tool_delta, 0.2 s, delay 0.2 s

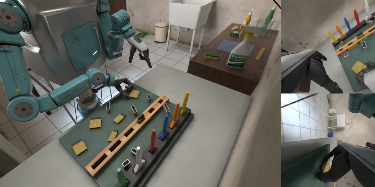R -65 531 601, 63 75 -21, 33 -1 95, 36, tips 14 10 124, 15 80 125, 6 44 73. L -12 390 668, 0 100 0, -89 0 46, 72, tips 15 12 123, 16 -106 124, 6 -44 74. Base. Camera 562, -2 67 75, 100 3 0

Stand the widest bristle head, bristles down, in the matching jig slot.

R492496491500500497484t502518498i501483498m500500495 L500500500t500500500i500500500m501500500 B500500500
